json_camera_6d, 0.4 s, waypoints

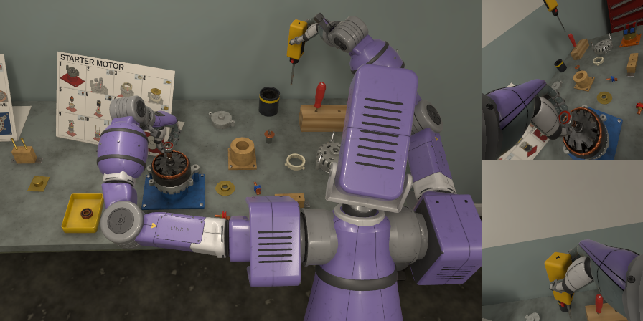R 166 -357 1327, -65 25 71, 30 -78 55, 34, tips 24 28 127, 21 79 127, 3 75 128, -13 71 123. L -212 -47 1315, -2 68 73, -55 60 -58, 27, tips 15 -25 124, 24 -67 126, 6 -67 125, -10 -43 56. Base. Camera 1151, 2 -68 -73
{"right": {"position": [0.166, -0.357, 1.327], "rotation": [-0.694, -0.576, -0.432, 0.301, -0.777, 0.553], "gripper": 0.034, "thumb": [0.024, 0.028, 0.127], "index": [0.021, 0.079, 0.127], "middle": [0.003, 0.075, 0.128], "ring": [-0.013, 0.071, 0.123]}, "left": {"position": [-0.212, -0.047, 1.315], "rotation": [0.836, 0.412, -0.362, -0.548, 0.603, -0.579], "gripper": 0.027, "thumb": [0.015, -0.025, 0.124], "index": [0.024, -0.067, 0.126], "middle": [0.006, -0.067, 0.125], "ring": [-0.010, -0.043, 0.056]}, "base": [0.000, 0.000, 0.000]}

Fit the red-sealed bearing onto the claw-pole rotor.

{"right": {"position": [0.166, -0.357, 1.327], "rotation": [-0.694, -0.576, -0.433, 0.301, -0.777, 0.552], "gripper": 0.020, "thumb": [0.019, 0.067, 0.111], "index": [0.021, 0.062, 0.124], "middle": [0.004, 0.062, 0.124], "ring": [-0.012, 0.061, 0.121]}, "left": {"position": [-0.212, -0.038, 1.323], "rotation": [0.836, 0.412, -0.362, -0.548, 0.603, -0.579], "gripper": 0.012, "thumb": [0.017, -0.048, 0.117], "index": [0.021, -0.053, 0.122], "middle": [0.006, -0.058, 0.121], "ring": [-0.010, -0.042, 0.056]}, "base": [0.000, 0.000, 0.000]}
